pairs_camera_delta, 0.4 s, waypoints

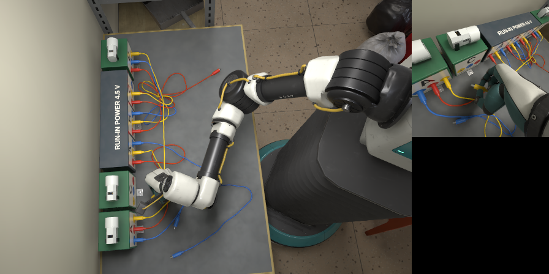R -150 183 1001, -6 60 80, -58 -67 46, 0, tips 18 36 105, 19 57 107, 6 45 62, -10 43 56, -22 42 50. Base. Camera 1094, 0 -29 -96

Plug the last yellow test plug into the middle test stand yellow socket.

position x=-14 y=+5 z=+3 rotation rx=+5.0 ry=-1.7 rz=+18.0 grip=+1 thumb thumb_x=+3 thumb_y=+24 thumb_z=-17 index index_x=+5 index_y=-22 index_z=-17 middle middle_x=+0 middle_y=+0 middle_z=+0 ring ring_x=+0 ring_y=+0 ring_z=+0 little little_x=+1 little_y=+0 little_z=+0 | base forward=+0 left=+0 turn_left=+0.0
